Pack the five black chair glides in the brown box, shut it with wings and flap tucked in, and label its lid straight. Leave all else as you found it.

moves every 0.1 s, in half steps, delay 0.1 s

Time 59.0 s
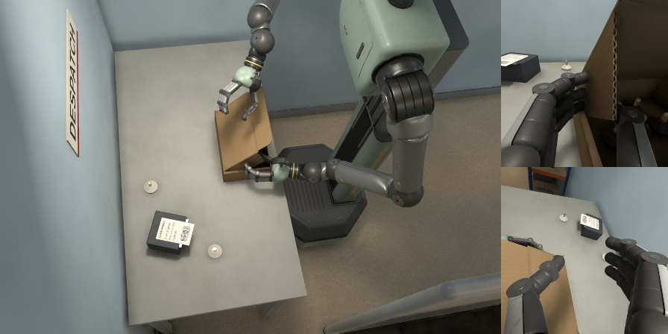C565 R506797443469559425410456502056t500463645i523536647m500536647r477537646e540772568 L519849419401504511511501599000t500512644i523497646m500496644r477496646e637795377

R520518524535488483500
R530522521531490483500
R534522519523492486500
R533522513513494491500
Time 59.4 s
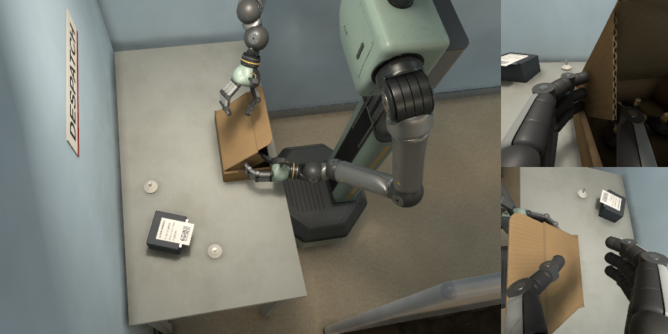C565 R510801447481576438406467488056t500463645i523536647m500536647r477537646e530766562 L519849419401504511511501599000t500512644i523497646m500496644r477496646e637795377

R525518508506496495500
R514512503
R506504501
hold
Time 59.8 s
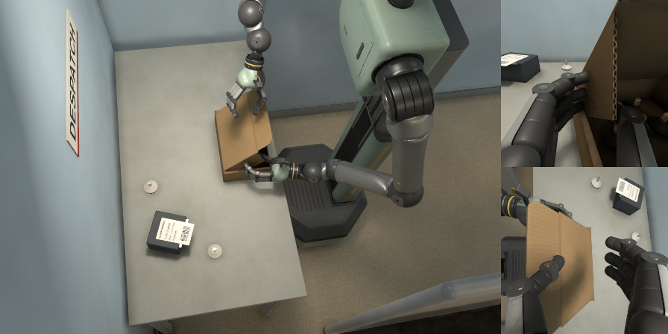C565 R515805449487580442405472483056t500463645i523536647m500536647r477537646e530766561 L519849419401504511511501599000t500512644i523497646m500496644r477496646e637795377

R502498500
R504500500 Lt500480490i500512495m500509496r500513494
R516508503500502500500 Lt500479489i500512494r500514493
R531516507 Lt500478489m500510495
R539522511500502500500
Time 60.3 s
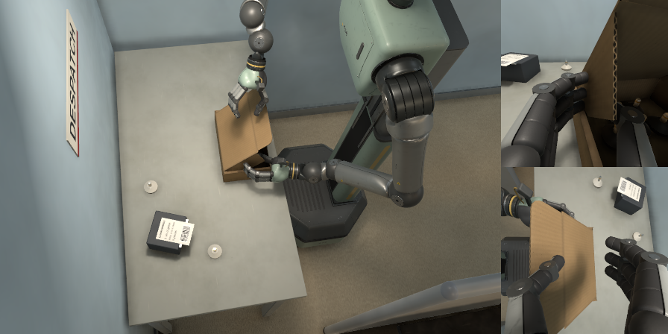C565 R517806449486580442405472484056t500463645i523536647m500536647r477537646e530767561 L519849419401504511511501599000t500512644i523497646m500497644r477496646e637795377

R541524510500502500500
R539528507
R535532505500502500500
R528540503
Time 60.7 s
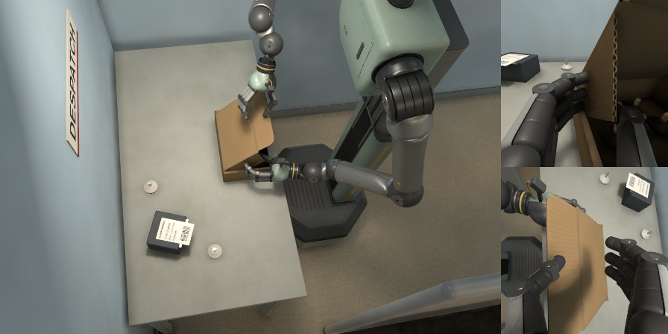C565 R525812451486581442405472485054t500464645i523536647m500536647r477537646e535771564 L519850419401504511511501599000t500512644i523497646m500497644r477496646e637795377

R520544504i500499500r500499500
R512550503t500496500
R504552502t500495501
R494550501t500494501
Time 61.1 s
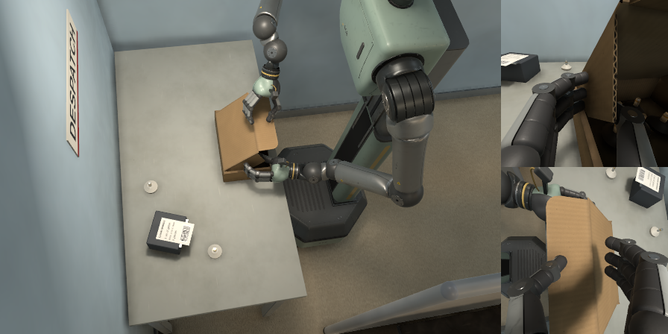C565 R529822452486581442405473485052t500466644i523536647m500536647r477536646e544776567 L519850419401504511511501599000t500512644i523497645m500497644r477496646e637795377

R490546499t500495501i500498500m500498500r500498500
R488536499501500506500t500495501
R488526497499500512500t500501500
R488522499497500514500t500501500m500499500r500500501
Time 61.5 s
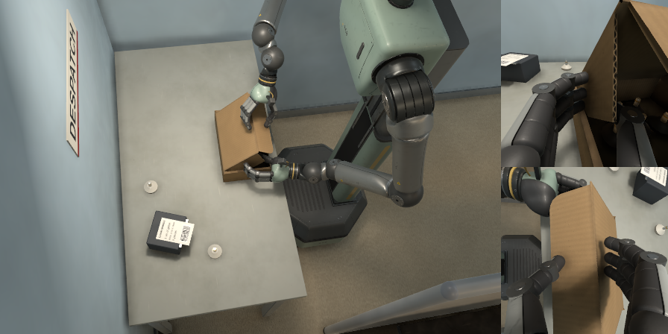C565 R526830451483580442406470485054t500463645i523535647m500535647r477535646e548779568 L519850419401504511511501599000t500512644i523497645m500497644r477496646e637795377

R490518499497500514500t500512498i500494499m500495499r500495499
R488516499498502518500t500521495i500489498m500490498r500489498e526504516
R488514499498502522500t500528492i500486497m500486497r500485497
R488512501498500522500t500521494i500491498m500491498r500487498
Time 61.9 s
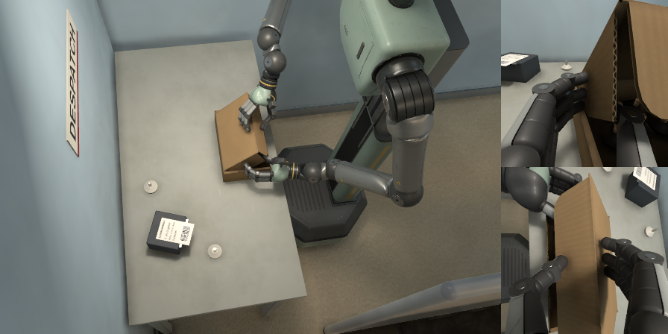C565 R525832451475577441410460486041t500471644i523528646m500529646r477533646e552780570 L519850419401504511511501599000t500512644i523497646m500497644r477496646e637795377

R490512501496500520500t500516496i500491499m500488499r500484498
R490512501496502520500t500511497i500491498m500487498r500484497
R490512501498502518500t500511497i500490498m500487498r500484497
R490512501499500516500t500513496i500490498m500488497
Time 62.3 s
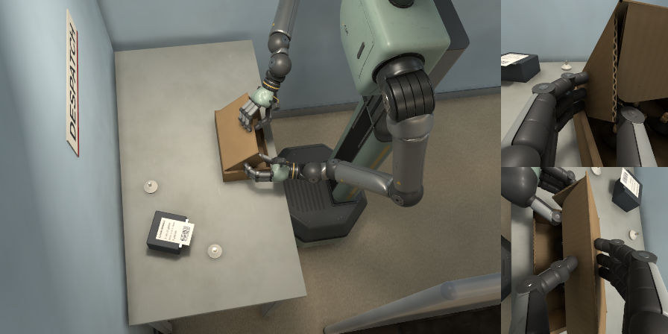C565 R523833450463570439418445487021t500482641i523519644m500521645r477523645e559782573 L519850419401504511511501599000t500512644i523497646m500497644r477496646e637795377

R490512503499500512500t500514496i500491498m500489498r500487498
R494512503501502506500t500515495i500491498m500490498
Rt500515495i500490498m500489498r500489498
Rt500515494i500489497m500488497r500488497
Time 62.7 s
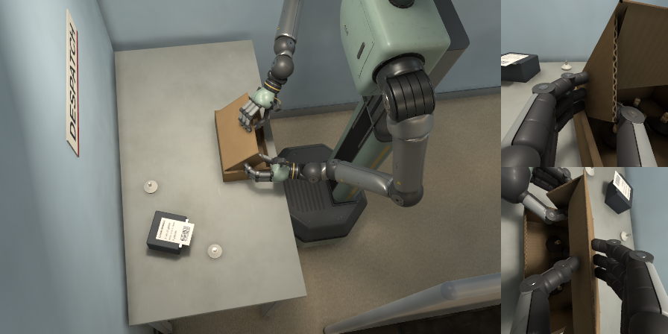C565 R522833450458567438421440488014t500486641i523516644m500518644r477519645e561782574 L519850419401504511511501599000t500512644i523497645m500497644r477496646e637795377

Ri500489497m500487497r500487497
R498512504502500500500t500512495m500489497r500488497
Rt500509497i500491498r500490498
Rt500506497i500493498m500493498r500492498
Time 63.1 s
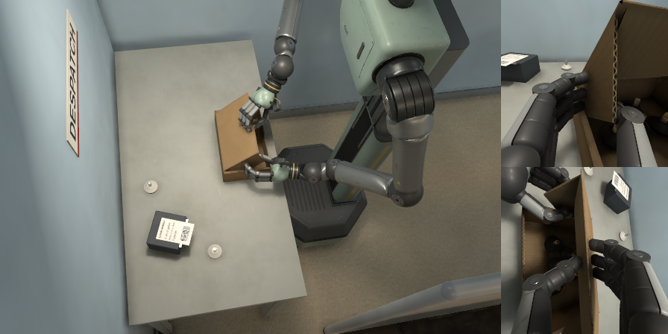C565 R521833450458566438422439488007t500490641i523513644m500515644r477516644e561782574 L519850419401504511511501599000t500512644i523497645m500497644r477496646e637795377

Rt500504499i500495499m500494499r500494499
Rt500500501i500497500m500498500r500497500 L502502502t500488495i500506498m500506498r500508496
Rt500498501i500498500m500497500 L502500500t500499500i500501500m500501500r500501500
Rt500498501i500499500m500498500r500498500 L504498500t500501500i500499500m500499500r500499500
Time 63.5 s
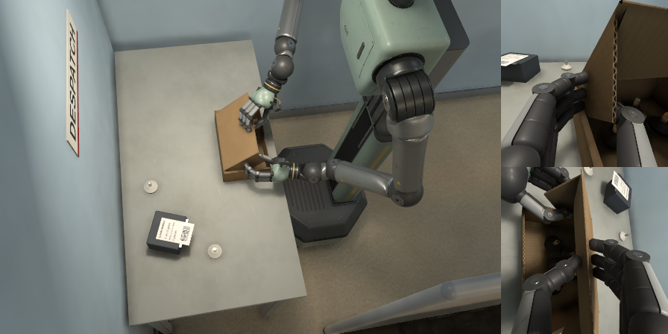C565 R521833450458566438422439488010t500488642i523514645m500516645r477517645e562782574 L519850419401504511511501599000t500513644i523497646m500496645r477496646e637795377

Rt500497501i500499500m500499500r500499500 L506498499
Rt500497501 L516498499t500500499i500499499m500499499r500499499
L536498497t500500499m500499499r500499499e515490489
Rt500503499i500497499m500496499r500495499 L550498494498500500500t500503499i500496500m500495500r500495500
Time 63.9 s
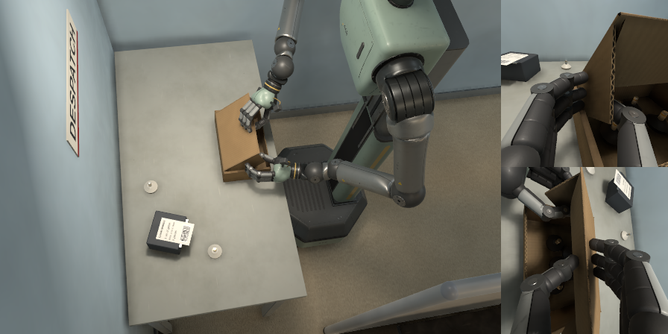C565 R522834451458567438421440488015t500483644i523515645m500516645r477518646e562782574 L522849419401505511511501599002t500516645i523496645m500495644r477494646e638795376

Rt500507498i500496499m500495499r500494499 L553496491494500501500t500508499i500488501m500488502r500486500
R500506500500500504500t500508498 L555494487488500501500t500510499i500485501m500486502r500485501
R506514501499500510500i500496499m500495499 L560492475478502504500t500508499i500487501m500488502
R514524503497500516500t500506499 L555490463470502505500t500505499
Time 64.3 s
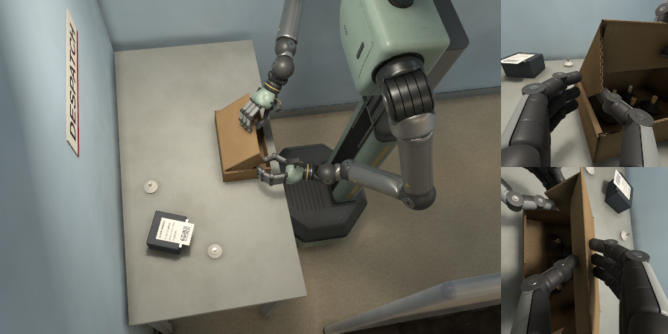C565 R522834451457566438423438488014t500484644i523514645m500516645r477517646e562783574 L533849417401506511512507599025t500527645i523485646m500484646r477483646e644791373

R522534502496500524500t500503499i500497499m500496499r500496499 L544488452466502505500r500498500
R524542504495502533500t500501500i500498500m500498500r500497500 L531486443464502505500t500499499
R524544504495502537500t500501500i500499500m500499500r500498500 L519486438464502505500t500496500
R520542504495500535500t500499500i500501500m500500501 L504488435464502505500t500495500e492476457
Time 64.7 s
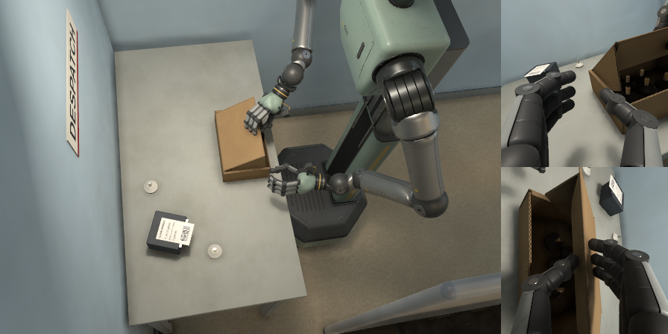C565 R527842451444552436438422491015t500483644i523514645m500516646r477518647e574788572 L542846404401505511512536593032t500530644i523479647m500480646r477479646e648783363

R516540503495500531500i500501500r500498499 L494488434464502505500t500494500e484476457
R512532503498502520500m500499500r500499500 L484488433464502505500t500495500
R510522503500502504500i500499500r500499500 L478490432464502503500
R508516503503500488500t500501500i500499500m500499499r500499500 L472492432464502503500
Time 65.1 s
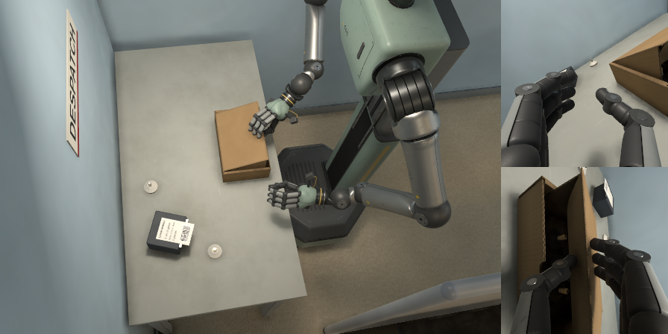C565 R530848452436542435450414492019t500481645i523516646m500518647r477520647e579791569 L540844391401505512512557581027t500524644i523479647m500480646r477479646e646779356

R506510503504500476500t500501500m500499499r500499499 L464492433464502503500
R506504501505500469500t500501500i500500499m500499499r500498499e471486515 L456492436464502503500
R506504501505500465500t500501499i500501500m500499499r500497499 L452492436464502503500
R506504503505500463500t500500499i500503500m500500499r500497499 L446494439462502501500
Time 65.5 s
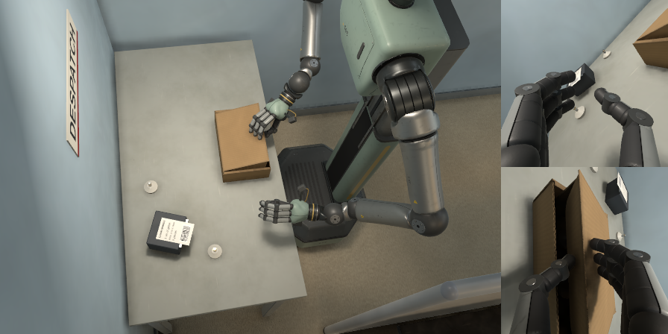C565 R532850452445555437435424490024t500479646i523516645m500520647r477525648e577790571 L532842377401505512512577563026t500523644i523479647m500480646r477479646e640775349

R508504503505500463500t500496499i500507501m500505499r500499498 L443494443464504499500
R510506503505500465500t500492499i500511501m500510500r500502498 L441496447464504499500
R514508505505500465500t500488498i500513501m500513500r500504497 L437498449464504499500
R519514506505500465500t500484498i500514500m500513500r500506497 L432498454464506497500
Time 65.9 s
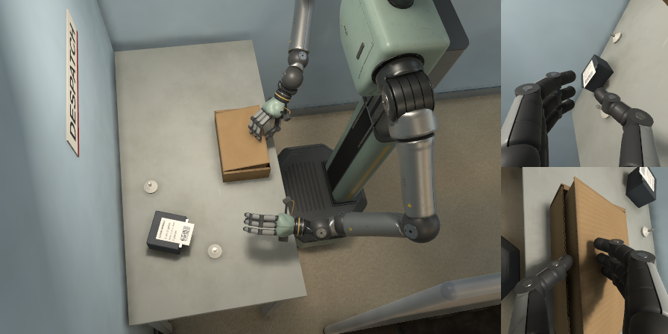C565 R534851452462570440418444488034t500474645i523523646m500526646r477532647e571787573 L518842364401508512512591539026t500523644i523479647m500480646r477479646e633773344

R518522504503500470500t500488500i500511500r500505498 L432500462465508495500
R516528505504498476500t500494501m500505500r500503499 L431504468465508493500e448492483
R512530505502498482500t500499501r500499500 L432508476467510491500e444494485
R510514503501500488500r500496500 L434510484471510491500
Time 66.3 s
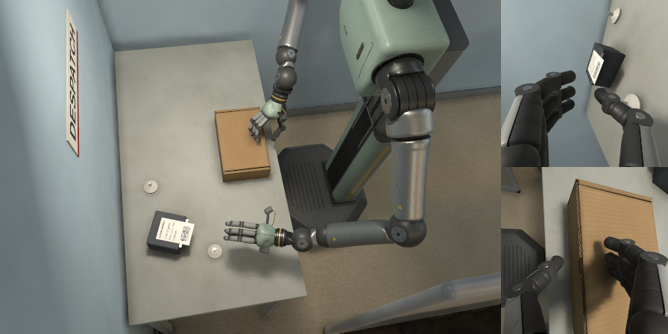C565 R537856453477578442408463486057t500461645i523535646m500536646r477544645e566786572 L501843355403516515518598509026t500523644i523479647m500480646r477479646e620772340

R506486503501500492500r500493501 L443514493477508492500
R498456502499498492500t500503500i500497500m500497500r500494501e474486506 L452514500483506493500
R482424500493496493500t500505500i500495500m500495500r500495501e459472512 L464512505492504497500
R466412503491492489500r500495501 L479510508498502498500
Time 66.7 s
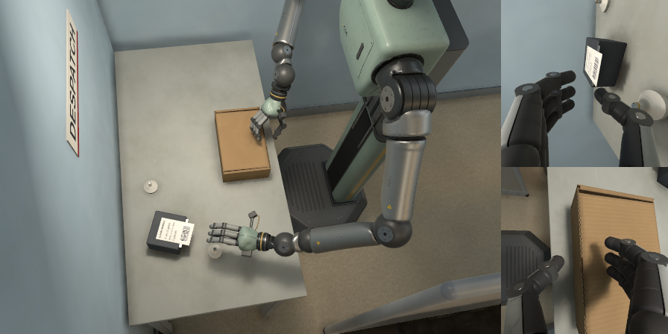C565 R536848453482578441407467485053t500463645i523534646m500534646r477539646e561783573 L490846354404522517522597496026t500523644i523479647m500480646r477479646e612773341

R448412505491492487500t500505500i500495500m500495500 L493504507
R434414508493494485500t500505500i500495500m500495500r500495500
R427420511499496484500t500505500i500495500m500495500r500495500 L502498500
R421426511505498488500t500505500i500495500m500495500r500495500
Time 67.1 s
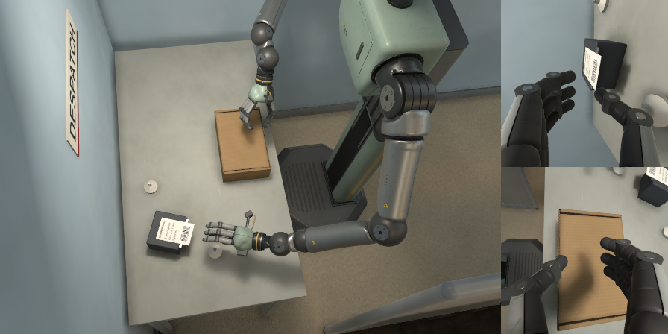C565 R525832455491577436405475483044t500468645i523529646m500529646r477534646e552776574 L489847355404523518523597496026t500523644i523479647m500480646r477479646e611774341

R415430512509502489500t500505500i500495500m500495500r500495500
R415436516515504491500t500505500i500495500m500495500r500495500
R417440515518506494500t500505500i500495500m500495500r500495500e424448459
R427448515516506497500t500505500i500495500m500495500r500495500e435446464
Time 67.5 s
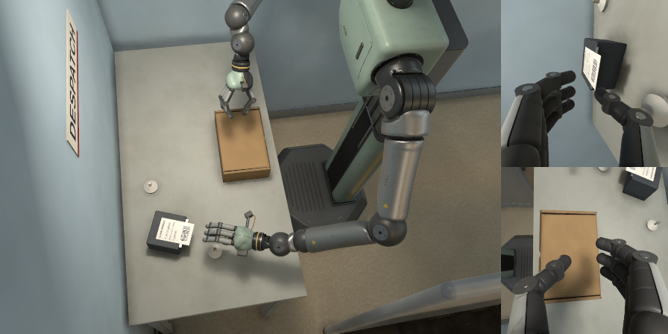C565 R504816458496583444403484484032t500474645i523523646m500523646r477528646e532764566 L489847354404523518523597496026t500523644i523479647m500480646r477479646e611774341

R447460513512504499500t500505500i500495500m500496500r500495500e450448476
R469472509508502499500t500505500i500495500m500495500r500496500e467460487
R488488505t500505500i500495500m500496500r500496500e486482495
Rt500505500i500495500m500496500r500496500e496494498
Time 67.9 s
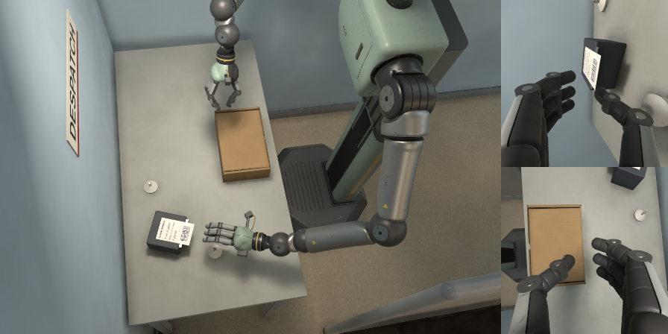C565 R496810460496586450402487485023t500478645i523518646m500519646r477523646e525757563 L489847354404523518523597496026t500523644i523479647m500480646r477479646e611774341

Rt500505500i500495500m500495500r500496500
Rt500505500i500495500r500496500
Rt500505500i500495500m500495500r500496500
Rt500505500i500497500m500496500r500496500
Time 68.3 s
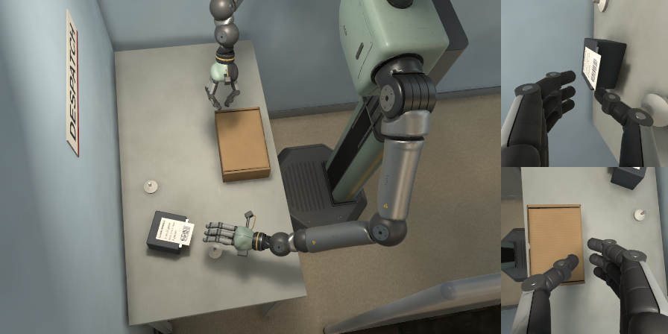C565 R496810460496586450402487485013t500483645i523512647m500514646r477519646e525756563 L489847354404523518523597496026t500523644i523479647m500480646r477479646e611774342

Rt500504500r500496500
R502498504t500503500m500498500r500496500
Rr500496500
Rr500496500
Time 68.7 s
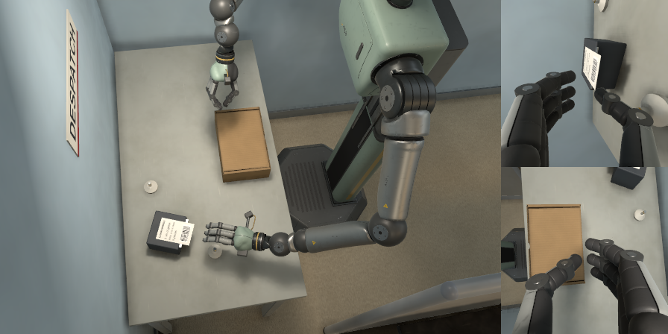C565 R496810460496586450402487485005t500488645i523510647m500510646r477514646e525756563 L489847354404523518523597496026t500523644i523479647m500480646r477479646e611774342

Rr500501500
Rt500504499i500498500m500498500r500499500 L500498502i500501500m500501500r500501500
Rt500501500i500499500m500499500r500498500 L493510507498500498500t500497500i500503500m500502500r500503500
Rt500502500r500499500 L483524512i500502500r500502500
Rt500499500i500501500m500501500r500497500 L469532515500500496500t500500501i500501500m500501500r500501500
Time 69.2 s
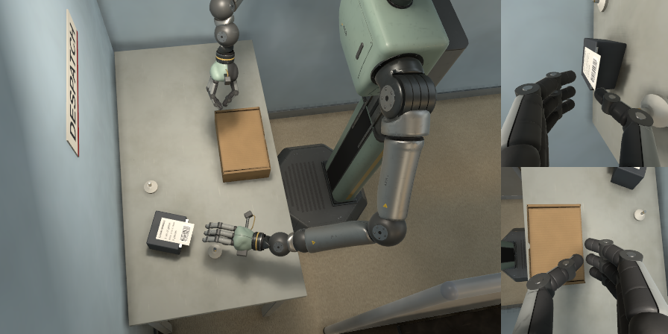C565 R496810460496586450402487485002t500490644i523509647m500509646r477512646e525756563 L488849355404524517523597495024t500522644i523481647m500481646r477480646e609776343

L459532516499500494500t500498500i500501500m500501500r500501500
L455524514t500496499i500503499m500503499r500503499
L459516512498500496500t500499500i500501500m500501500r500501500
L465508507t500498500i500501500m500501500r500501500
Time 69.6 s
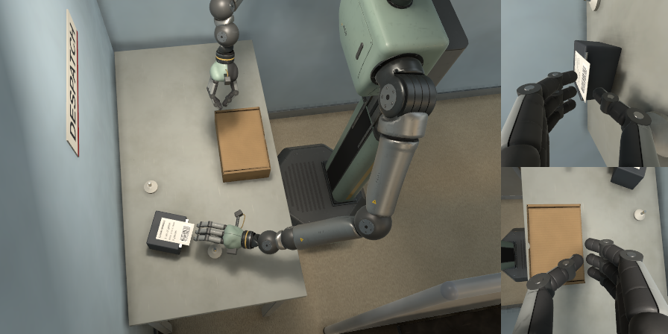C565 R496810460496586450402487485003t500489645i523510647m500510646r477510646e525756563 L478855358405526518526596495019t500520644i523482646m500482646r477482646e600781349

L472502504t500500501i500499501m500499501r500499501
L484500503
hold
L502498500
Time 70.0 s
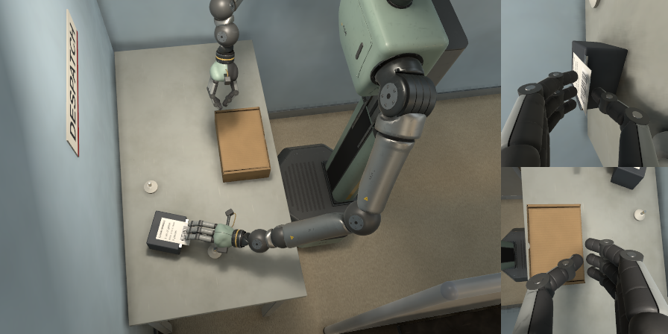C565 R496810460496586450402487485004t500489645i523510647m500510647r477510646e525756563 L473856359405527517527596494020t500519645i523482647m500482647r477482647e597782351

Lt500498500i500502500m500502500r500502500
Lt500495500i500506500m500506500r500506500
Lt500494500
Lt500494500i500506500m500506500r500506500
Lt500494500i500506500m500506500r500506500
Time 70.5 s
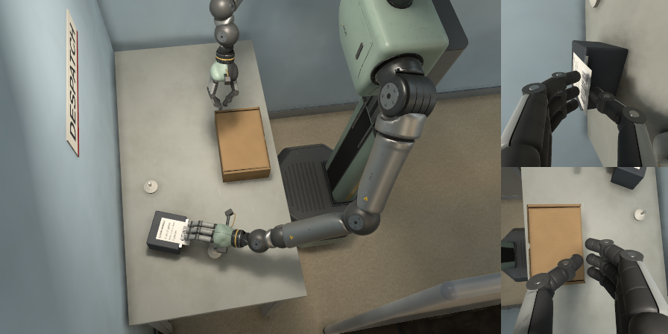C565 R496810460496586450402487485004t500489645i523510647m500510647r477510646e525756563 L473856358405527517527596494010t500515645i523487647m500487647r477487647e597782351

Lt500494500i500506500m500506500r500506500
Lt500494500i500506500m500506500r500506500
Lt500494499i500506499m500506499r500506499
L502496502t500496499i500503499m500503499r500503499
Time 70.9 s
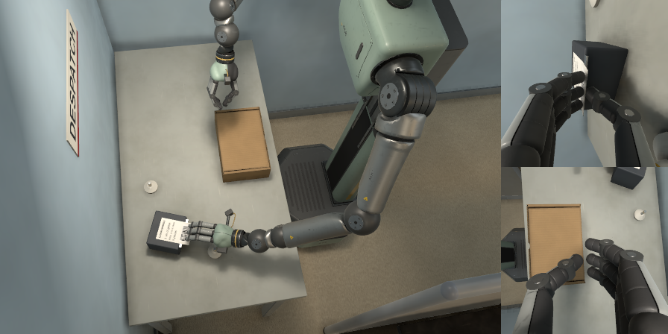C565 R496810460496586450402487485004t500489645i523510647m500510647r477510646e525756563 L473856358405527517527596494000t500510645i523492647m500492647r477492647e597782351

L512484499t500491495i500505497m500505497r500505497
L522470498t500486492i500508496m500507496r500507496
L530460495t500484491m500508496r500507496
L532454497t500489495r500506498
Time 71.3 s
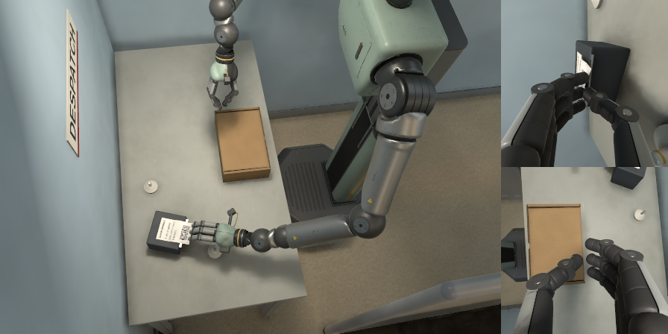C565 R496810460496586450402487485004t500489645i523510647m500510647r477510646e525756563 L476852358405528517527596494000t500504642i523498645m500494646r477497645e600780348

L539446505500496504500t500491496i500503499r500503499e537466465
L548438516499492508500t500492496
L556436541499488512500m500511496r500501500
L560440565499488516500t500491496i500501500r500501500
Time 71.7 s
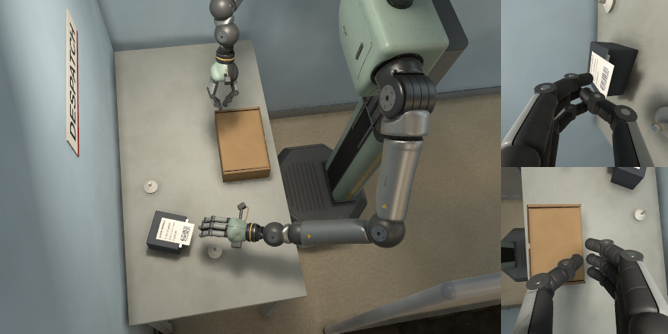C565 R496810460496586450402487485004t500489645i523510647m500510647r477510646e525756563 L485841360404524513524597495000t500502642i523502643m500490647r477501643e609773340

L560450583501488516500
L554460592501490514500t500493496
L549470598503492512500t500500499i500497502m500508498r500497502
L547478604503492510500t500504501i500495502m500506498r500495502e520542540
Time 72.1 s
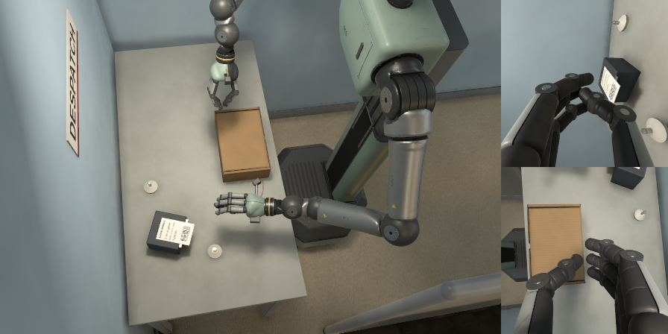C565 R496810460496586450402487485004t500489645i523510647m500510647r477510646e525756563 L497831377401515505514599498000t500501642i523502643m500490648r477502643e619774342

L546486606503492506500t500504501i500495502r500495502
L542490607502492502500m500505498
L538494607502494500500
L536500611502494498500
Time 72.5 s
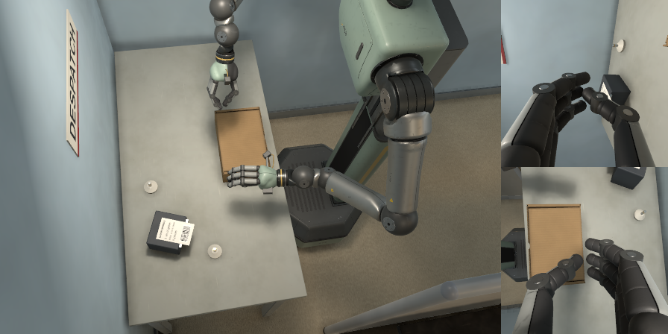C565 R496810460496586450402487485004t500489645i523510647m500510647r477510646e525756563 L506828400401512500512599501000t500506643i523498645m500492648r477497645e624783352

L534504611502492496500e509552581
L532506610501492494500
L530506612501492492500
L528506610499492490500t500499500
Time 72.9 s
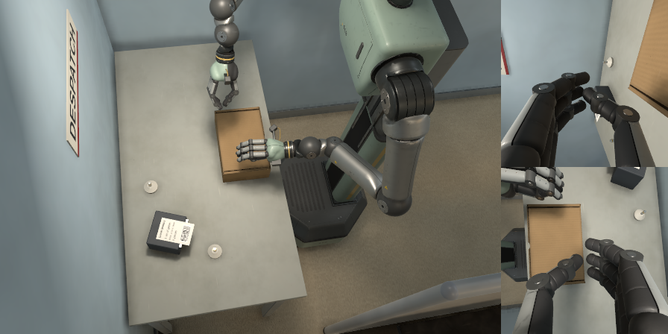C565 R496810460496586450402487485004t500489645i523510647m500510647r477510646e525756563 L513829424401516494516599503000t500506643i523497645m500492648r477497645e627794369

L528504608499492490500
L529504602499490490500e504526610
L523500580497492492500
L517498557
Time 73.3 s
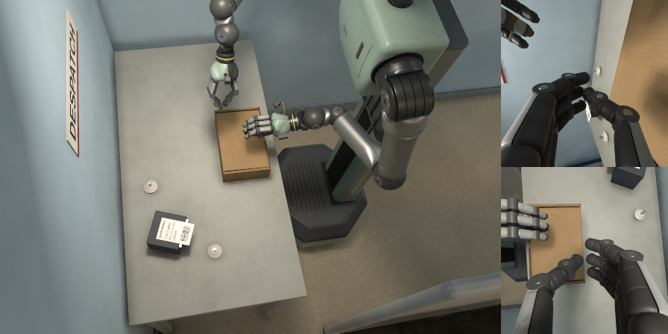C565 R496810460496586450402487485004t500489645i523510647m500510647r477510646e525756563 L519831446403523487522597503000t500506643i523497645m500492648r477497645e629802393

L511498529500498498500
hold
hold
hold
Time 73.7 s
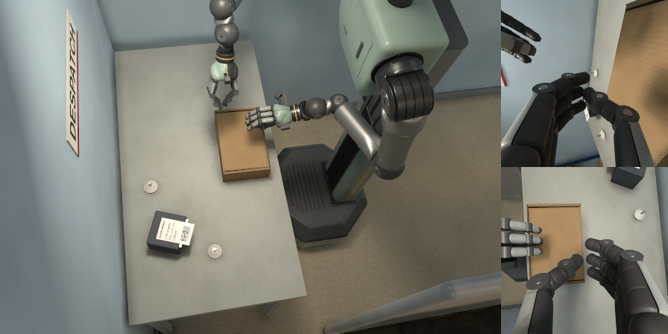C565 R496810460496586450402487485004t500489645i523510647m500510647r477510646e525756563 L521831452404524486524597503000t500506643i523497645m500492648r477497645e630803402

hold
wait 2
L502500496
hold
hold
